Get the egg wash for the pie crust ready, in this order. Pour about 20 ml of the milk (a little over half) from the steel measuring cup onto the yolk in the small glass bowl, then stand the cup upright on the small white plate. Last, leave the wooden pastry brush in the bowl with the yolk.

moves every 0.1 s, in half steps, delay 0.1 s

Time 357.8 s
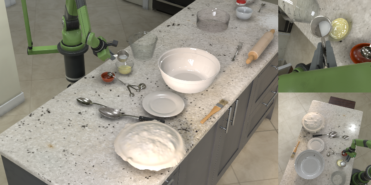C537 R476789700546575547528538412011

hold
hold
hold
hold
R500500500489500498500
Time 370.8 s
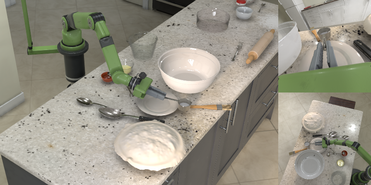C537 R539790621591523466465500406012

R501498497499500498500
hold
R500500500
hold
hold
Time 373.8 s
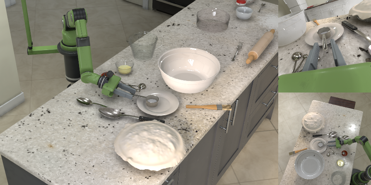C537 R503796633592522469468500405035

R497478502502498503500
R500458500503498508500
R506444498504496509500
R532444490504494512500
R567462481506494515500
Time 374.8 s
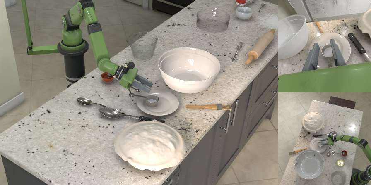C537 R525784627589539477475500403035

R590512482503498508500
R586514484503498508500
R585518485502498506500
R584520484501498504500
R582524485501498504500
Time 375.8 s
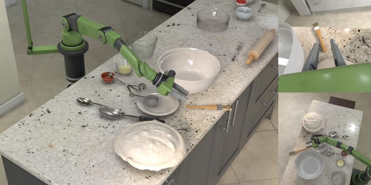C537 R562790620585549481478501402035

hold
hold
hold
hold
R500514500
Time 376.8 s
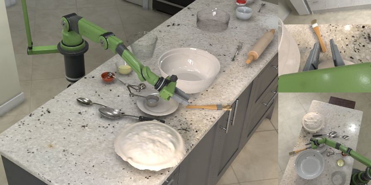C537 R564798620585549480477500403032

R513528505
R511522505
R505516504
hold
hold
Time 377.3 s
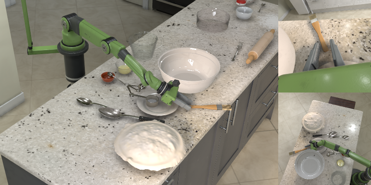C537 R567804622585549480477500403032

R500502500500500500469
hold
hold
hold
hold
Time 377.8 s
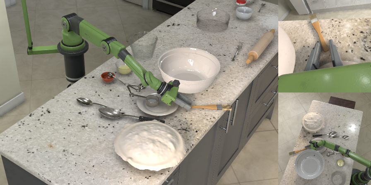C537 R567804622585549480477500403021

hold
hold
hold
R496490498
R492480496
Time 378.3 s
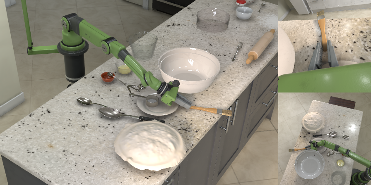C537 R567804622585549480477500403016

R487468492
R482460491
R476450490
R470444492
R468446496
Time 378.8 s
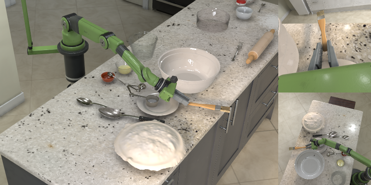C537 R564797620585549480477500403016

R466450497
R474462498
R483474500
R491488501
hold
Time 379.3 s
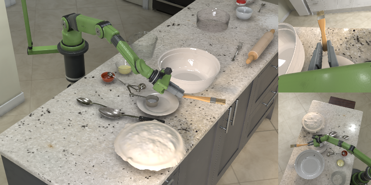C537 R557786619585549480477500403016

hold
hold
R488498504501500502500
R471496508
R447494515501500504500
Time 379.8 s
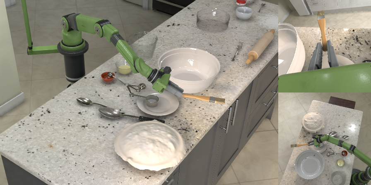C537 R556786619585550480477500403016

R427492524503498508500
R407490530502498511500
R393488532502498511500
R387488537504496512500
R385488538504496512500
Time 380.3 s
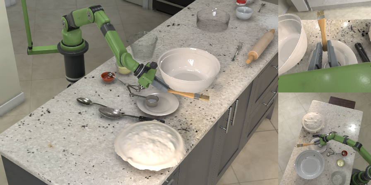C537 R538783625582555481478500403016

R385488538504496512500
R386488540504494512500
R386486542502490513500
R388486546501486516500
R390482552498478518500
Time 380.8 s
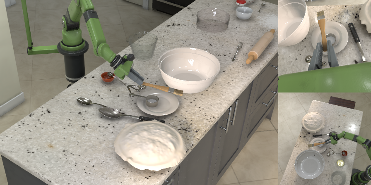C537 R510780634577562485482500402016

R392480558498472521500
R395476565497462524500
R400476569498456526500
R410474570497450527500
R420474567495446525500
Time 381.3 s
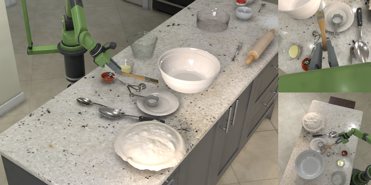C537 R484775648567574502507496400016

R433474565495444525500
R441476563494444523500
R450476558494444523500
R459476553495446521500
R468480542495454518500
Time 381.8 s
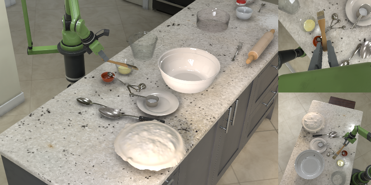C537 R468769664545586523550496414016

R479486529497466514500
R489492515498482508500
hold
hold
hold
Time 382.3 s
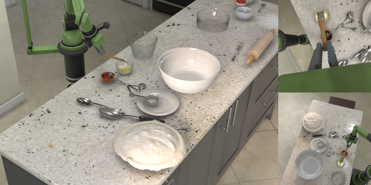C537 R464765670531590530570500428016

R502514503
R505530507
R507546510500498500500
R508550509
R508550509
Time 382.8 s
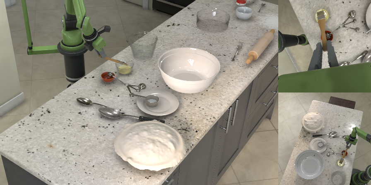C537 R465772671530590530570500429016

R510542510
R511528512502500499500
R512516511
R511510509503500498500
R508508509
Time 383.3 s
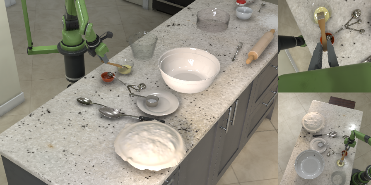C537 R467779674531590531570500429016

hold
hold
R501500502500500500500
hold
hold
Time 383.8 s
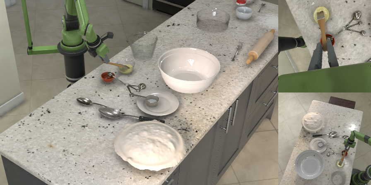C537 R468780675532589532570500429016

hold
hold
hold
hold
R500502500
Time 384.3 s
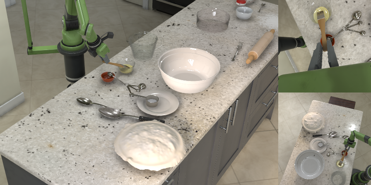C537 R468780675531590532570500429016

hold
hold
hold
hold
hold
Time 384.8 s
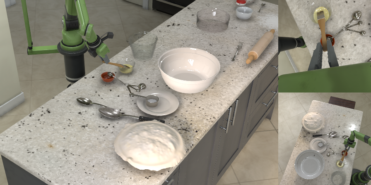C537 R468780675532589532570500429016

hold
hold
hold
hold
hold
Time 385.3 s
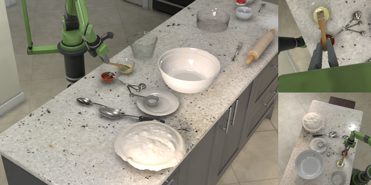C537 R468780675532589532570500429016

hold
R500500500500500500524
hold
hold
hold
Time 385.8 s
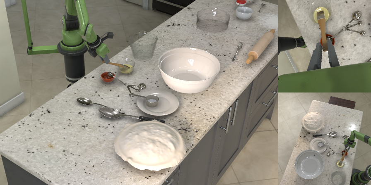C537 R468780675532589532570500429023

hold
hold
R499498498
R495488496
R492476491
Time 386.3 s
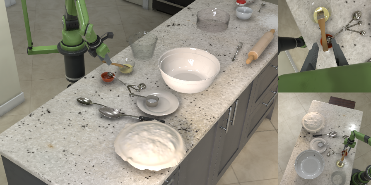C537 R468780675532589532570501429040

R485462489
R480452489500500500524
R473444499
R466442514500500500540
R462446529500500500540
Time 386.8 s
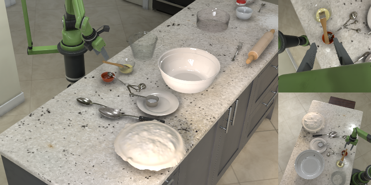C537 R463769673532589532570500429059

R463452535500500500539
R470462530
R479474522
hold
hold
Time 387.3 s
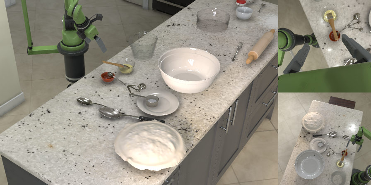C537 R456759680532589531570500428104

hold
hold
hold
hold
hold
